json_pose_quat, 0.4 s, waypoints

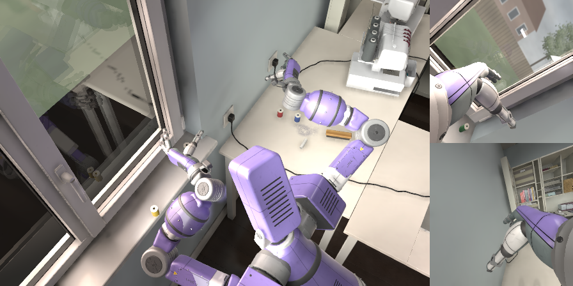R 427 -579 482, 78 -34 -53, -14 -91 39, 72, tips 15 -12 123, 15 106 124, 6 43 74, -10 40 66. L 511 -83 554, 47 -88 2, -88 -47 4, 96, tips 15 12 123, 21 -106 124, 4 -106 125, -13 -107 122. Camera -36 487 1557, 35 -47 -81, -84 -54 -4
{"right": {"position": [0.427, -0.579, 0.482], "rotation": [0.211, 0.873, 0.028, 0.439], "gripper": 0.072, "thumb": [0.015, -0.012, 0.123], "index": [0.015, 0.106, 0.124], "middle": [0.006, 0.043, 0.074], "ring": [-0.010, 0.040, 0.066]}, "left": {"position": [0.511, -0.083, 0.554], "rotation": [0.380, 0.607, -0.345, 0.607], "gripper": 0.096, "thumb": [0.015, 0.012, 0.123], "index": [0.021, -0.106, 0.124], "middle": [0.004, -0.106, 0.125], "ring": [-0.013, -0.107, 0.122]}}

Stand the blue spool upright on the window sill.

{"right": {"position": [0.368, -0.662, 0.440], "rotation": [0.168, 0.904, -0.046, 0.390], "index": [0.016, 0.106, 0.124]}}
